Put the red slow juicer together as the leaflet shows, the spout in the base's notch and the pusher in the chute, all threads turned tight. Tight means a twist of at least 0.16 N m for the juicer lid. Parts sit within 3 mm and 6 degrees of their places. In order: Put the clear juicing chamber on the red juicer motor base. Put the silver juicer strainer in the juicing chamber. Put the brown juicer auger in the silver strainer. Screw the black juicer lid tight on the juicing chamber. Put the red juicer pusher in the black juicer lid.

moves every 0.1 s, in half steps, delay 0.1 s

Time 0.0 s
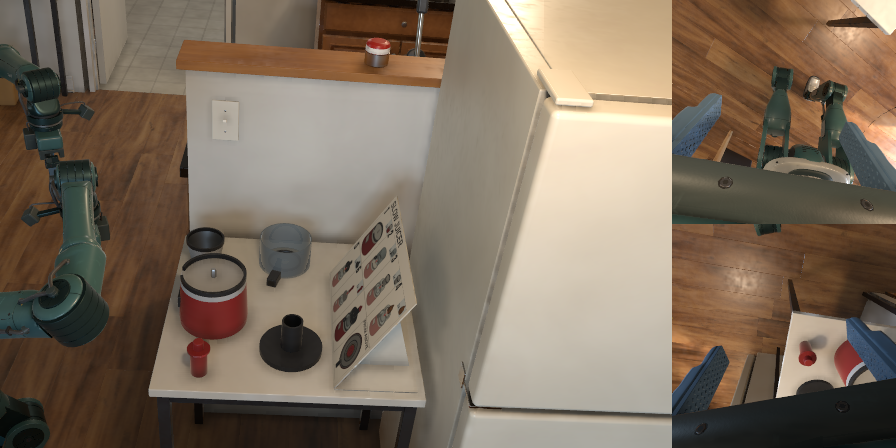C534 R403730528500600501459500591110e421687456 L369718590499600500541501409110e318676645

hold
B501501501
B504505502
B508509504
B512514506
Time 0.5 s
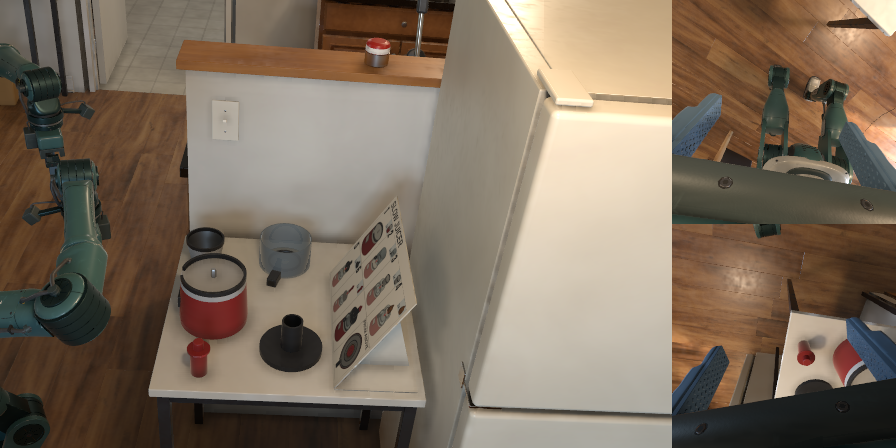C534 R403730530500600501458499591110e422687457 L369718592499600501542501409110e318676646

B516518509
B519522511
B522526512
B525529513
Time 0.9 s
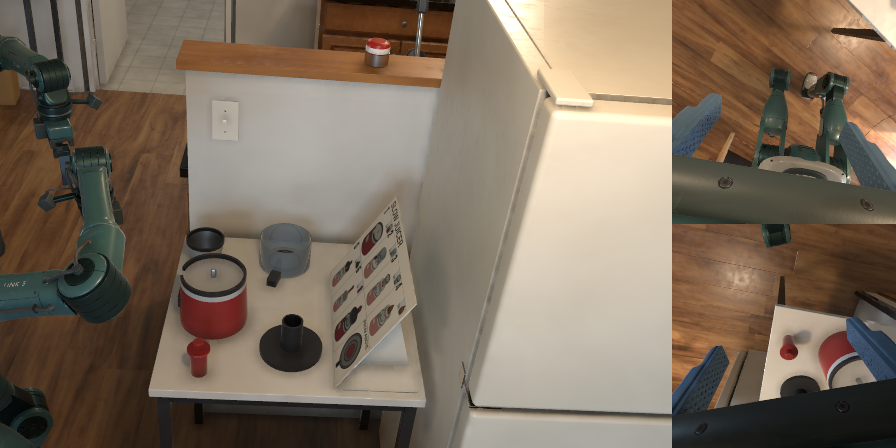C534 R406730543500600501456499590110e426687470 L370718604499600500544501410110e318676655

B527532514
B529534516
B531536517
B532537517
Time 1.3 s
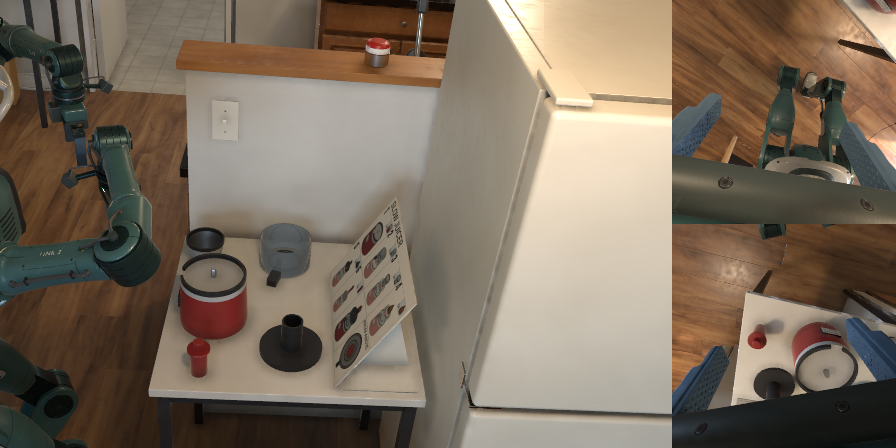C534 R410730566500600501452500588110e433687492 L371718625499600500548501412110e317676673

B532538518
B532538518
B531537517
B531536517
